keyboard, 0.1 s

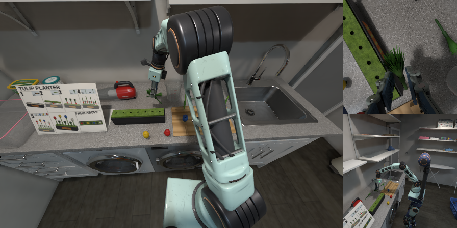R -108 471 563, -22 97 5, 21 0 98, 24. Base. Camera 651, 0 77 64, 100 0 0

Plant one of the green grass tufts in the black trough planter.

> a8 r6 s6 i1 e2 j3 x15
